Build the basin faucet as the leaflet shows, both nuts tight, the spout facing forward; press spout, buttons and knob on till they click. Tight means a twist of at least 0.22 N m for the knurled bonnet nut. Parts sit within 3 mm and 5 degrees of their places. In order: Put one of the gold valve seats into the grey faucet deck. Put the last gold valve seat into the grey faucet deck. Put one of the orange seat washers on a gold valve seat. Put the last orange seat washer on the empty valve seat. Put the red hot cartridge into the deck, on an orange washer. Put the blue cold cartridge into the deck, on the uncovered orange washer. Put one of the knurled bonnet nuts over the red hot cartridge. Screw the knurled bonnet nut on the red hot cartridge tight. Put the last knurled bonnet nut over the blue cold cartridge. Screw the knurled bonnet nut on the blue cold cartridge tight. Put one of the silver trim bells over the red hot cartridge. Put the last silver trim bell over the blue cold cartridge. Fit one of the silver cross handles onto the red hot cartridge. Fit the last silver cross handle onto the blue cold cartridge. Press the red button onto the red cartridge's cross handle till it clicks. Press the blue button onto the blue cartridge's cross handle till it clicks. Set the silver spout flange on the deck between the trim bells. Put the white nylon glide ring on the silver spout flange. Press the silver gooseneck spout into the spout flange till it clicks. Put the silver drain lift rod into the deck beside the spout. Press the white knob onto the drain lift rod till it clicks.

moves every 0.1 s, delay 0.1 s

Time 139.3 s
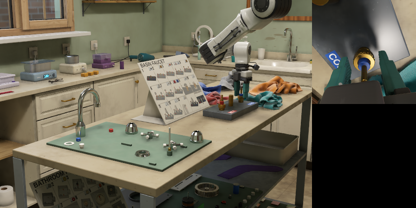C513 R605621792500600500440500580046e559555723

R500503500
hold
R500500500500500500475
hold
hold
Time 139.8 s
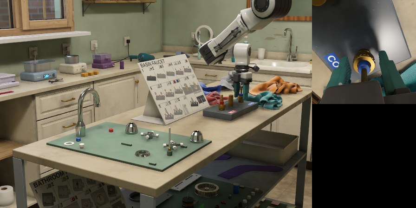C513 R605622793500600500440500580046e560556723

hold
hold
hold
hold
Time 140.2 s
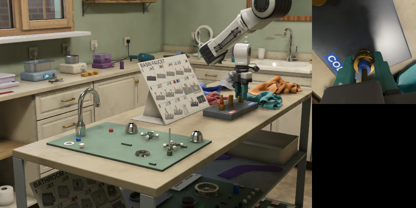C513 R605622792500600500440500580032e560556723

hold
R500500500500508500500
R500500500500516500500e497494503
R500501500500524500500
R500501500500531500500
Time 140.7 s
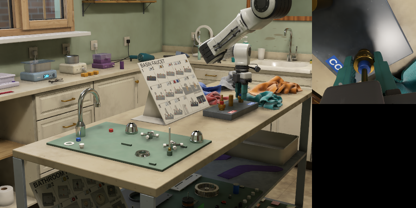C513 R605622792500600500453500588032e559555724

R500501500500538500500
R500501500500544500500e496490504
R500501500500549500500
R500501500500553500500
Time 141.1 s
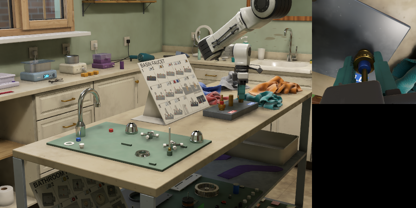C513 R605622792500600500511500599032e558552725

R500501500501555500500e497490505
R500501500501555500500
R500501500501555500500
R500501500501555500500e498491505
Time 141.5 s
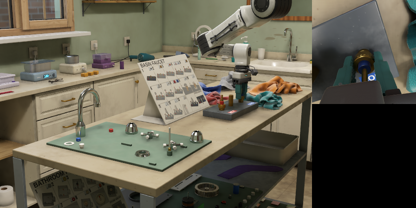C513 R605622792500600500580500560032e557548727

R500501500501554500500
R500501500500554500500
R500501500500555500500e498492502
R500501500501555500500
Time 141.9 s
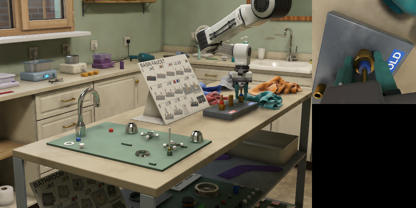C513 R605622792500600500598500483032e556544729

R500501500501554500500e498492503
R500501500500554500500
R500501500500555500500
R500501500501555500500e499493503
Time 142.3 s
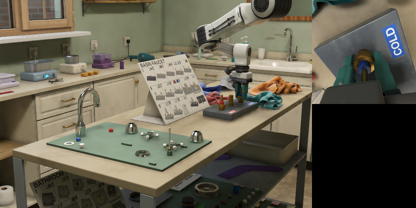C513 R605622792500600500554500416032e556541730

R499501500501555500500
R499501500500554500500
R499501500501554500500e500494503
R500501500501555500500
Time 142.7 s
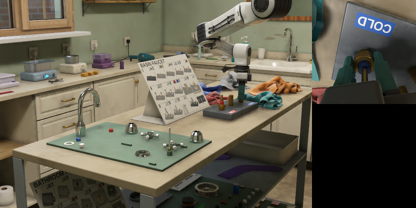C513 R605622792500600500476500403032e556538731

R500501500501555500500
R500501500501554500500e499494502
R500501501501554500500
R500501501501555500500
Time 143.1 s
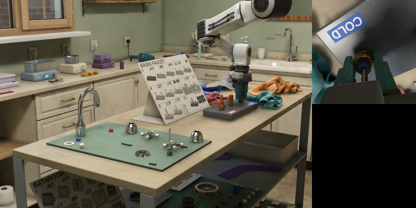C513 R605622792500600499413500451032e556535733

R500501501501555500500e500496501
R500501501501551500500
R500501501501532500500
hold
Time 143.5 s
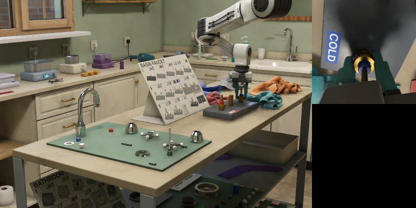C513 R605622792500600499403500525032e556534733

R500501501501502500500
hold
hold
R500500500500500500500
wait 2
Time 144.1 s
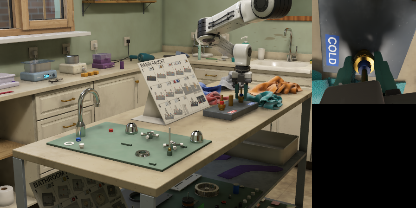C513 R605622792500600499405500530032e556534734

hold
R500500500500500500510
R500500500500500500509
hold
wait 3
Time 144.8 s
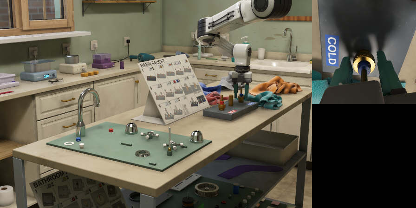C513 R605622792500600499405500530041e556534733

R501499500500498500500
R501500500501481500500
R500501500501459499500
R499501500500448499500e499504498
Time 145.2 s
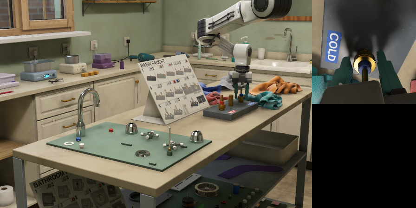C513 R605623792500600500400500510041e556534733

R500500500500446500500
R501499500500445500500
R500499500500445500500e500505498
R500500500500446500500
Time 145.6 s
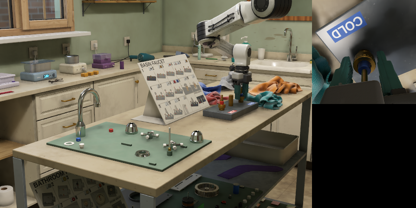C513 R605623792500600500425500434041e555537732

R500500500500446500500e501504499
R500500499499445500500
R500499500499445500500
R500500500500445500500e500506498
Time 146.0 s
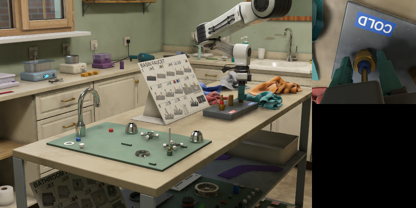C513 R605623792500600500497500400041e556539731

R500500500500445500500
R500500500500446500500
R500500500500446500500e501506497
R500500500500445500500
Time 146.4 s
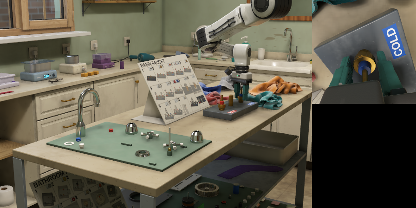C513 R605623793500600500571500430041e556542730

R501500500500445500500e501506497
R500500500500445500500
R500499500500446500500
R500500499500446500500e502508496
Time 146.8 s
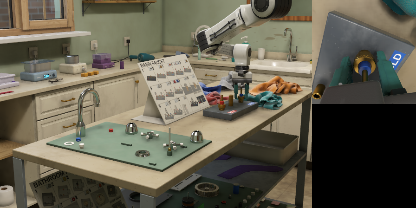C513 R605623793500600500600500505041e556545728

R500500500500445500500
R500500500500445499500e502508496
R500500500500446499500
R500499500500446500500
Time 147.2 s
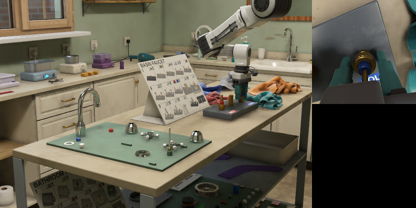C513 R605623793500600500565500576041e557549726

R501500499500445500500e503509497
R501500500500445500500
R500499500500445500500
R500499500500446500500e505511495
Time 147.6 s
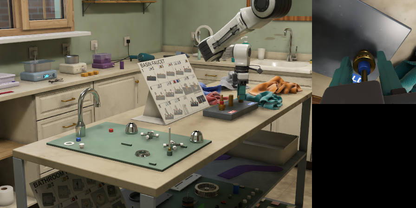C513 R605623793500600500488500599041e559553725

R500500500500447500500
R500500500500464500500
R501500500500486500500
hold
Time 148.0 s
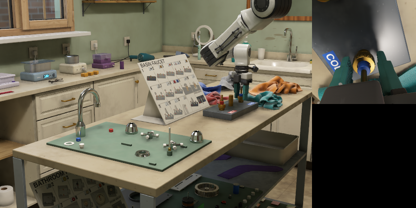C513 R605623793500600500432500573041e561558722

R500500500500500500481
hold
hold
hold
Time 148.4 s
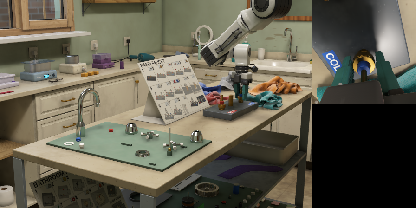C513 R605623793500600500432500573033e561558722

hold
hold
R500500500500501500500
R500500500500518500500e496493503
R500500500500540500500
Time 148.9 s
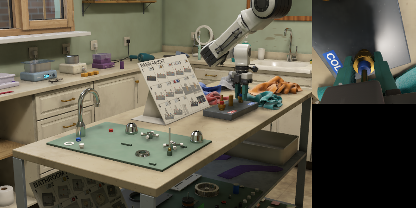C513 R605623792500600500434500575032e561558722

R500500500500552500500
R500500500501555500500e494488505
R500500500501555500500
R500500500500555500500
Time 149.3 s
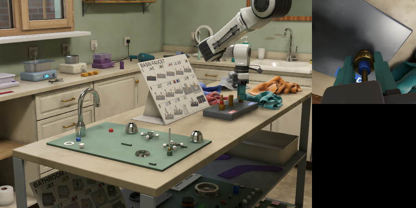C513 R605623792500600500505500600032e559553725

R500500500501555500500e496490505
R500500500501555500500
R500500500501555500500
R500500500501554500500e497490504
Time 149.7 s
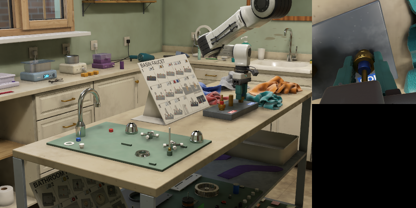C513 R605623792500600499577500564032e557549727

R500499500501554500500
R500499500501555500500
R500499500501555500500e498492504
R500499500501555500500
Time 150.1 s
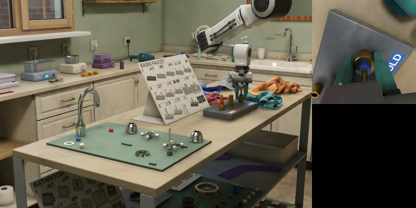C513 R605623792500600500599500487032e557545728

R500499500501555500500
R500499500501555500500e498491504
R500499500500554500500
R500499500500554500500
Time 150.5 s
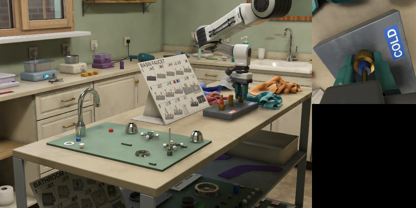C513 R605623792500600500558500419032e556542730

R500499500500555500500e499492503
R500499500500555500500
R500499500501555500500
R500499500501555500500e500492504
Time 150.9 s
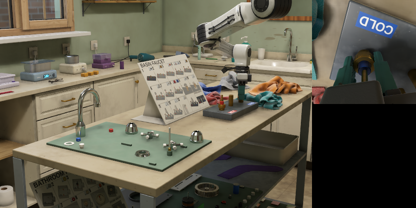C513 R605623792500600500480500402032e556539731

R500499500501555500500
R500499500501555500500
R500499500501554500500
R500499500501554500500e499494502
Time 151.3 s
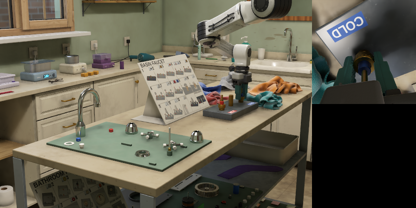C513 R605623792500600500415500448032e556536732

R500499500501555500500
R500499500501554500500
R500499500500536500500e500496502
R500499500500514500500
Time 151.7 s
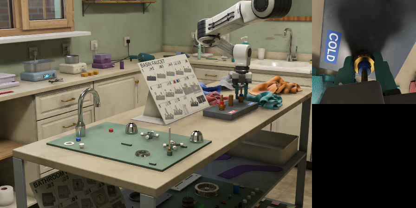C513 R605623792500600500403500523032e556535733

R500499500500503500500
hold
R500499500500500500510
R500499500500500500509
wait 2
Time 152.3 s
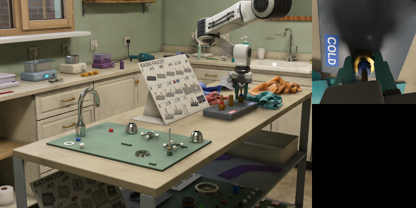C513 R605623792500600500404500529032e556534733

hold
hold
R500500500500498500500
R500500500500481500500
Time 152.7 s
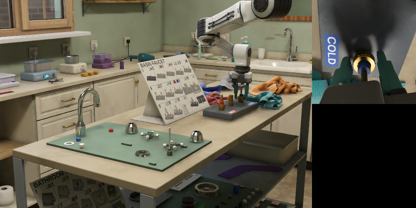C513 R605623792500600500404500529041e556534733

R500500500500460500500e500503498
R500500500500449500500
R500500500500446500500e499503498
R500500499500445500500
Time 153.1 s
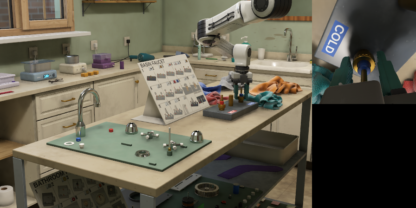C513 R605623793500600500402500480041e556535733

R500499500500445500500
R501500500500445500500e500505497
R501500500500446500500
R500500500500446500500e500504498
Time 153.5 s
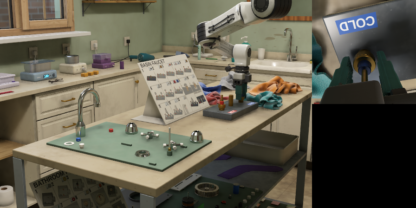C513 R605623793500600500449500414041e556538732

R500500499500445500500
R500499500500445500500e500505498
R500500500500445500500
R500500500500445500500e501506497
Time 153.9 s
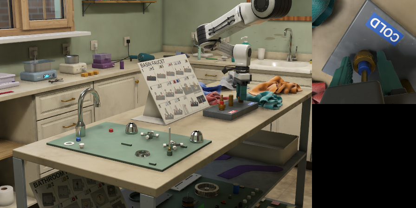C513 R605623792500600500528500404041e556540731

R500500499500446500500
R500499500500446500500e501506497
R500500500500445499500
R500500500500445499500e501507497
